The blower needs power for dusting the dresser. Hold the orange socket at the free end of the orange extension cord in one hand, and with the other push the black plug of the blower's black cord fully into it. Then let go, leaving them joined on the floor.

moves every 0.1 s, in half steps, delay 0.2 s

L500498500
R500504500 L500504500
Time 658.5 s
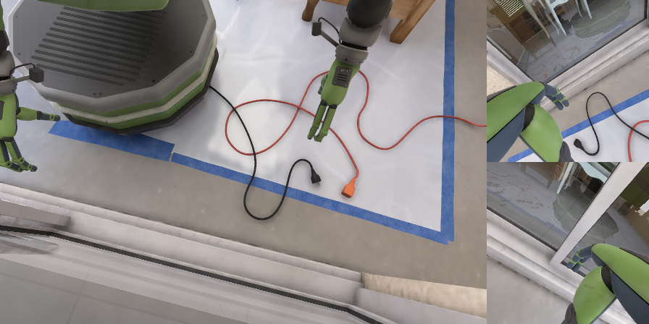C570 R382655318500600500477500403118t515472641i523610644m506610644e423517370 L555648338500600500523500597118t515527641i523390644m506390644e544500373

R500518500e502520501 L500518500e502520501
R499536502e502538501 L499536502e503540499
R499554502e503556499 L499554502e503556499
R499560502e501560498 L497558501e503562499
R500558500e501560498 L498558499e503560499
R500548500e499550502 L500546500e499552502
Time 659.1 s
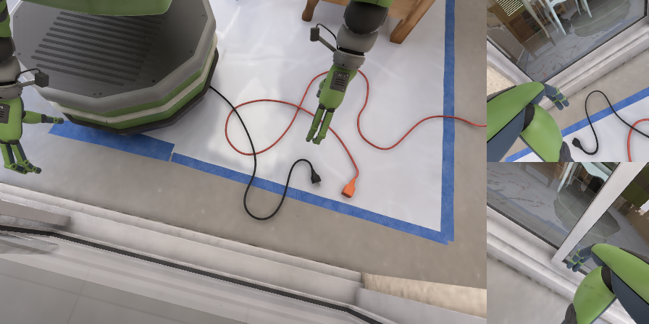C570 R382660318500600500477500403118t515472641i523610644m506610644e423522370 L555653338500600500523500597118t515527641i523390644m506390644e544505373

R500532500e499534504 L500530500e496536500
hold
hold
hold
hold
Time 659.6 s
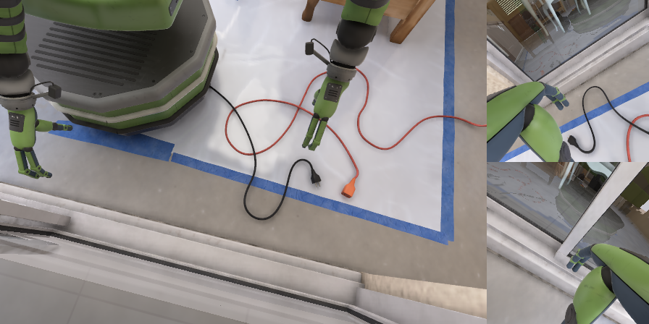C570 R382669318500600500477500403118t515472641i523610644m506610644e423531370 L555662338500600500523500597118t515527641i523390644m506390644e544514373

L508518490499516497500t500496501i500504500m500504500
L517536478498530495500t500491502i500510500m500510500
L523554468498544493500t500489502i500512500m500512500
L526560465498548493500t500490503i500512500m500512500
L526560465496550492500t500488500i500512500m500512500
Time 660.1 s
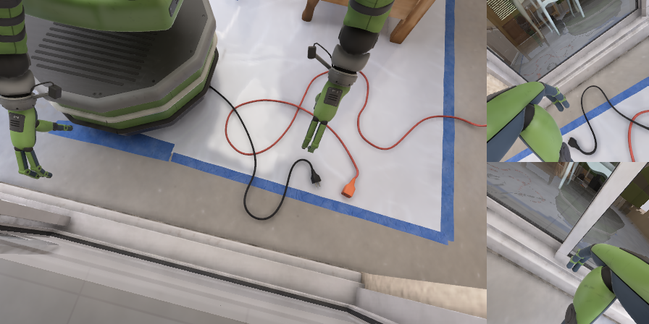C570 R382669318500600500477500403118t515472641i523610644m506610644e423531370 L557665336501600499532500595110t515521643i523397644m506396644e545517371

L526560465496550494500i500512500m500512500
L528560465496550494500t500494499i500512500m500512500
L526560463496550494500t500494501i500505500m500505500
L528560465494548493500i500505500m500505500
L528560465494548493500t500491499
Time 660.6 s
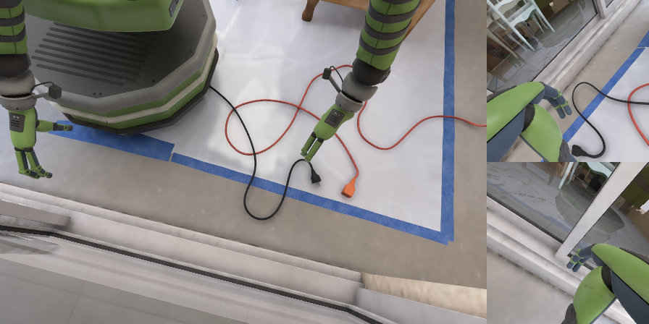C570 R382669318500600500477500403118t515472641i523610644m506610644e423531370 L562678329505600496562500578081t515511646i523416644m506415644e548532363

L528562465494548493500t500494500e505592470
L528566465493550495500t500495501i500507499m500504499
L528574465493550495500t500499500i500501500m500501500
L528578465493548495500i500499500
L524580469495544496500t500501500
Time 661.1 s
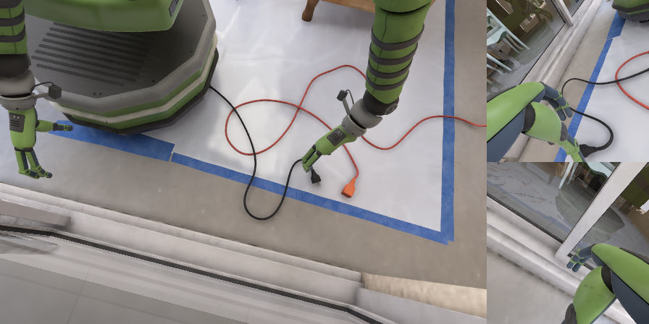C570 R382669318500600500477500403118t515472641i523610644m506610644e423531370 L568691322506599490585500553064t515499645i523422643m506420643e549549355

L522574474495536496500m500499500
L513552481496524499500
hold
hold
hold
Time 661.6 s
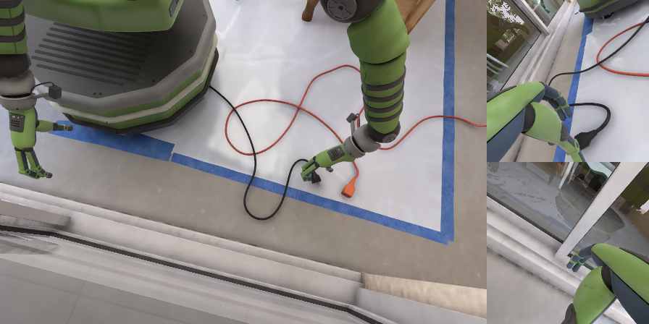C570 R382669318500600500477500403118t515472641i523610644m506610644e423531370 L572705316504599485596500529066t515500645i523419644m506419644e547572350

hold
L500498500
hold
L500510500t500496500i500505500m500505500
L502530501
L502546501501500498500t500496500i500505500m500505500
L502550501t499495501i500504500m500504500
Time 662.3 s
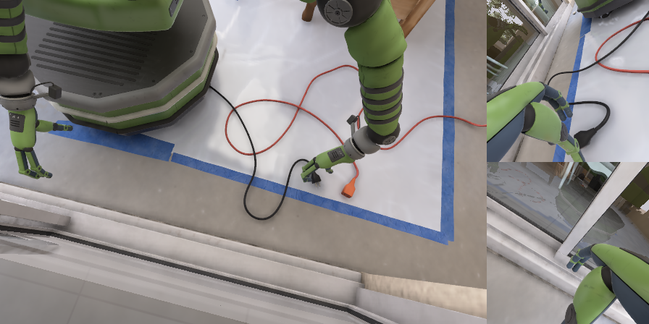C570 R382669318500600500477500403118t515472641i523610644m506610644e423531370 L572706315504599485596500528062t515499645i523421644m506421644e546574350

L501542498t500493501i500504499
L501534498t500498500i500502500
L500526500t500494500i500506500m500506500
L500518500t500490500i500511501m500511500
Lt500488500i500511500m500512500
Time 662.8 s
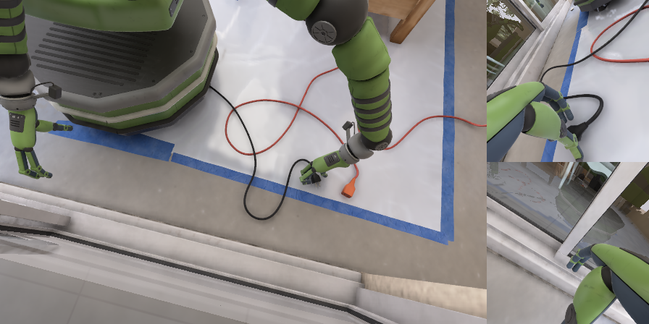C570 R382669318500600500477500403118t515472641i523610644m506610644e423531370 L573716315505599485596500528050t515491646i523427643m506426644e544584351

Lt500501500i500512500m500512500
Lt500495501i499504499m500501499
Lt501483501i498510496m500504497
Lt501467500i498513494m500504497
Lt502467499i498517493m500508497
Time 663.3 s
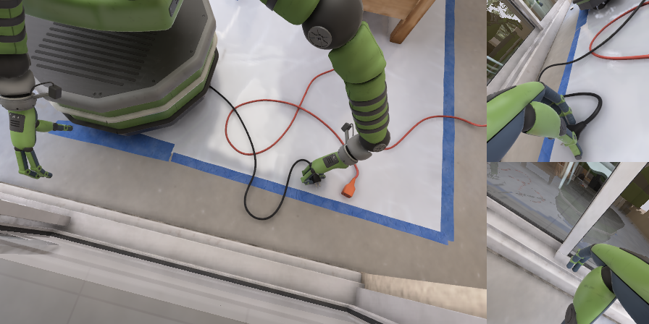C570 R382669318500600500477500403118t515472641i523610644m506610644e423531370 L573717315505599485596500528034t515485647i523437645m506437644e544587351

Li498519493m500510496
Lt503473498i497520492m500512495
hold
L497500501m499512495
hold
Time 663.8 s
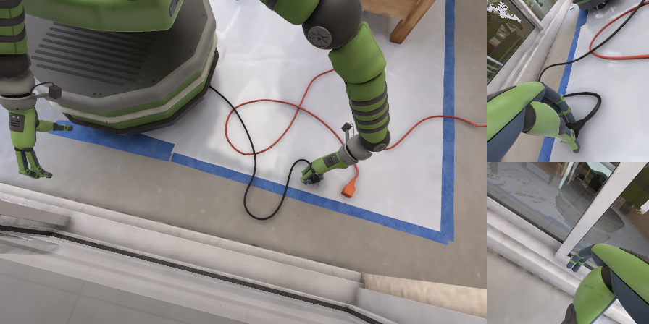C570 R382669318500600500477500403118t515472641i523610644m506610644e423531370 L573717315505599485596500528027t514477648i523435644m507435644e544588351

hold
L491476501498498499500t504475497e512466502
L482452504498494499500
L459430508498484499500t504476499i498519493m500511496
L433422514500474500500t504480499i499516494m500509496
